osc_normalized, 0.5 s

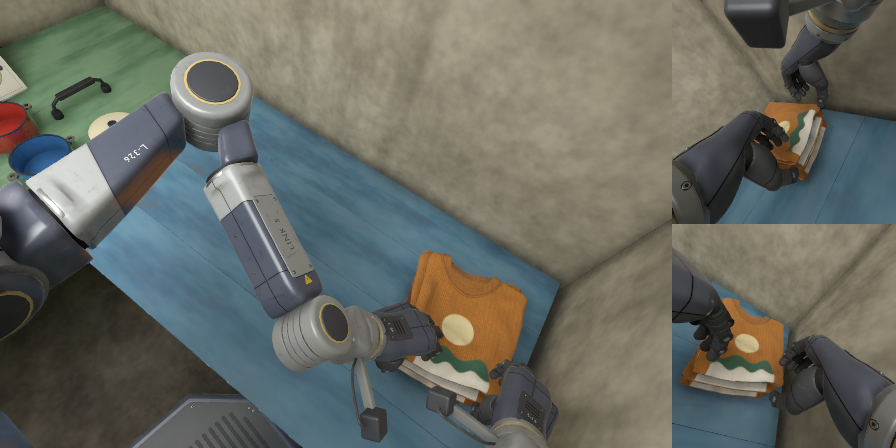R 471 -242 936, 17 6 -98, 98 5 17, 42, tips 15 19 124, 21 76 126, 4 75 125, -12 76 121, -28 78 109. L 418 -124 937, 13 -19 -97, -90 40 -20, 42, tips 15 -18 124, 21 -75 126, 4 -75 125, -13 -76 121, -28 -78 109. Base. Camera 198 -98 1531, 44 31 -84, 71 -70 11

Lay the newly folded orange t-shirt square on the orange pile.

[-0.040, 0.005, 0.031, 0.000, 0.000, 0.000, 0.13, 0.000, 0.000, 0.000, 0.000, 0.000, 0.000, 0.000, 0.000, 0.000, 0.000, 0.000, 0.000, 0.000, 0.000, 0.000, -0.042, 0.015, 0.028, 0.000, 0.000, 0.000, 0.13, 0.000, 0.000, 0.000, 0.000, 0.000, 0.000, 0.000, 0.000, 0.000, 0.000, 0.000, 0.000, 0.000, 0.000, 0.000, 0.000, 0.000, 0.000]
